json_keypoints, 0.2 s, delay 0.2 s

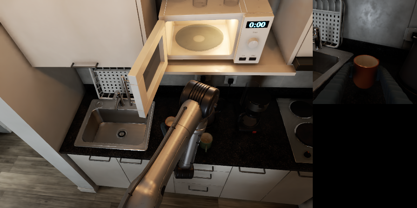R 781 -94 89, 89 23 -39, 25 -97 0, 80. Camera 5 -210 1273, 62 16 -77, 12 -99 -10
{"arm": {"points": [674.0, -122.6, 136.1, 768.3, -46.2, 89.7, 793.5, -142.8, 89.3]}}

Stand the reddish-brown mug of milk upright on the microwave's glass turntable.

{"arm": {"points": [656.3, -147.7, 228.2, 751.3, -74.3, 183.3, 775.3, -161.2, 182.5]}}
